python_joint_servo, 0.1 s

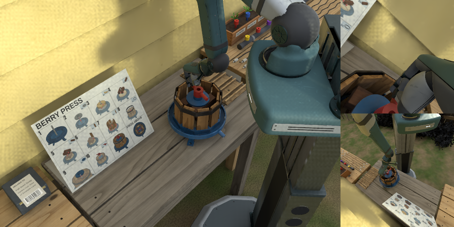R joints 52 71 128 -61 0, 309 -294 191, 5 -7 -100, 61 -79 9, 0, tips 21 44 80, 17 51 125, 6 44 74. Torso joints 986. Base. Camera 322 768 1153, 4 -68 -73, -100 -6 -1
arm.servo_j([0.909, 1.240, 2.231, -1.063, 0.001])
arm.gripper.move(0.000)
arm.move_thumb(0.021, 0.044, 0.080)
arm.move_index(0.017, 0.051, 0.125)
arm.move_middle(0.006, 0.044, 0.074)
torso.move(0.986)
base.move(0.000, 0.000, 0.000)

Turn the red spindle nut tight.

arm.servo_j([0.914, 1.240, 2.232, -1.065, -0.003])
arm.move_thumb(0.021, 0.045, 0.080)
arm.move_index(0.016, 0.051, 0.125)
arm.move_middle(0.006, 0.044, 0.075)
